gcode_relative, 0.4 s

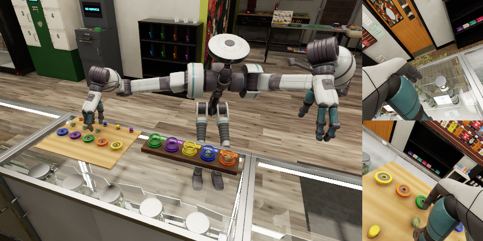R 540 -716 55, 2 -1 -100, 94 -34 3, 33, tips 21 21 153, 22 95 155, 9 54 92. L 832 173 264, 0 0 -100, -100 0 0, 119, tips 21 14 152, 30 -130 154, 6 -130 154. Base. Camera 1462 -301 678, -84 2 -54, 1 100 2

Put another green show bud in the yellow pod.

T1 G91 G1 X0.5 Y1.3 Z-18.8 A-0.1 B0.1 C0.5 S24.8
T1 M100 (thumb) 0.0 2.3 0.0
T1 M100 (index) 0.1 -7.2 0.0
